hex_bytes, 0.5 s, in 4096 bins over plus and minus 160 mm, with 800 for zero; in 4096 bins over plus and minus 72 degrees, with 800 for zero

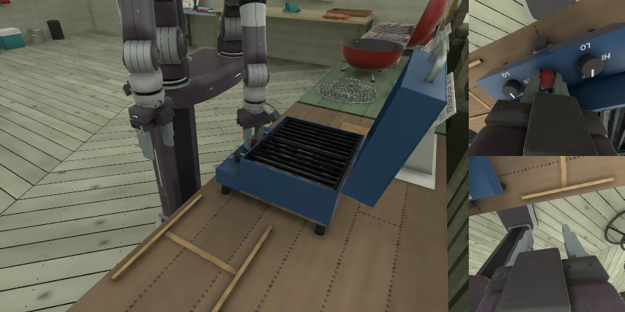R -191 378 595, 0 100 1, -53 1 -85, 60. L 60 476 773, 0 100 0, 89 0 45, 30. Base. Camera 594, 0 56 83, 100 0 0

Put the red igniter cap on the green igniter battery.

8008008008008008005B37FF8008007FD80B8028DF800800800
